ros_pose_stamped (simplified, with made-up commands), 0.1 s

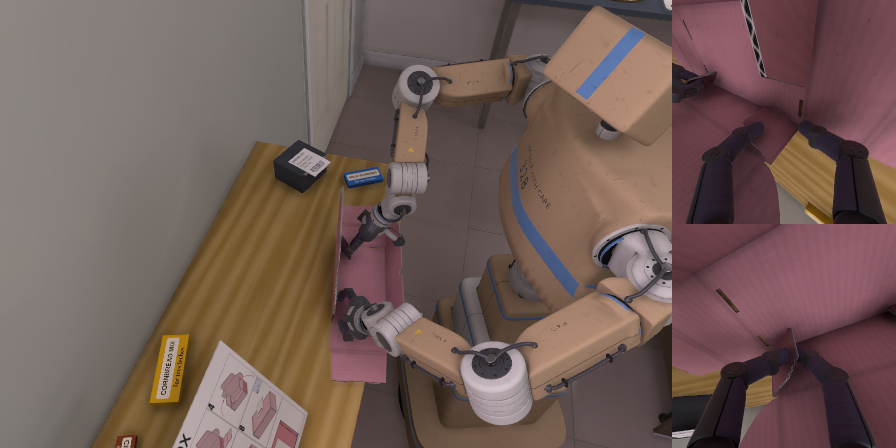R 461 -108 41, 45 -10 -89, 48 86 15, 0, tips 0 0 140, 0 12 147. L 495 83 39, 30 -56 -77, 5 82 -58, 40, tips 0 25 146, 0 -32 148. Base. Camera 545 668 1067, -4 -64 -77, -100 5 1
right_pose: {position: {x: 0.4613, y: -0.1084, z: 0.0409}, orientation: {x: 0.262, y: 0.935, z: 0.014, w: 0.239}}
right_gripper: {position: 0.0000}
right_thumb: {thumb_x: 0.0000, thumb_y: 0.0005, thumb_z: 0.1402}
right_index: {index_x: 0.0000, index_y: 0.0117, index_z: 0.1468}
left_pose: {position: {x: 0.4947, y: 0.0829, z: 0.0391}, orientation: {x: -0.022, y: 0.941, z: -0.302, w: 0.152}}
left_gripper: {position: 0.0398}
left_thumb: {thumb_x: 0.0000, thumb_y: 0.0248, thumb_z: 0.1458}
left_index: {index_x: 0.0000, index_y: -0.0316, index_z: 0.1483}
base: {forward: 0.0000, left: 0.0000, turn_left: 0.000}

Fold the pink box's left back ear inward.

right_pose: {position: {x: 0.4571, y: -0.1052, z: 0.0295}, orientation: {x: 0.260, y: 0.939, z: 0.012, w: 0.223}}
right_thumb: {thumb_x: 0.0000, thumb_y: 0.0214, thumb_z: 0.1267}
right_index: {index_x: 0.0000, index_y: -0.0342, index_z: 0.1123}
left_pose: {position: {x: 0.4869, y: 0.0953, z: 0.0407}, orientation: {x: -0.023, y: 0.941, z: -0.301, w: 0.153}}
left_gripper: {position: 0.0408}
left_thumb: {thumb_x: 0.0000, thumb_y: 0.0247, thumb_z: 0.1458}
left_index: {index_x: 0.0000, index_y: -0.0320, index_z: 0.1483}
base: {forward: 0.0001, left: 0.0001, turn_left: 0.000}
